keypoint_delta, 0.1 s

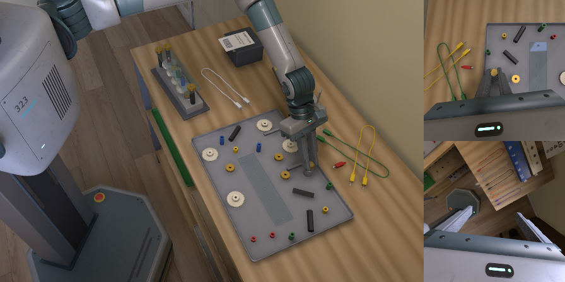R -312 562 38, 0 100 0, -26 0 -97, 128. L 267 953 622, 24 91 -35, -83 0 -56, 18. Base. Camera 1789, -2 80 59, 100 2 0

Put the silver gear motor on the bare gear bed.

R500500500500500500500500500 L500490500515500510485500490 B500500500
